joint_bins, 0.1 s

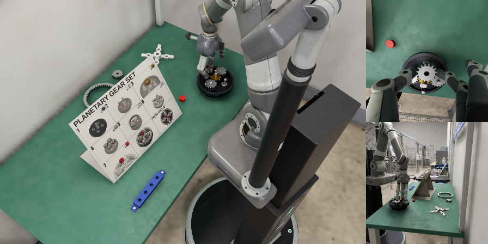R joints 5 20 -16 121 -4 46 29, 483 -146 117, 0 -1 -100, 39 -92 1, 46, tips 0 -37 175, 30 99 175, 0 32 178, -30 95 176. Torso joints 797. Base. Camera -269 623 1199, 45 -37 -82, -65 -76 -1

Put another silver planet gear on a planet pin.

128 129 128 129 129 126 127 52 128 128 128 128 128 128 128 128 128 128 128 128 128 128 128 128
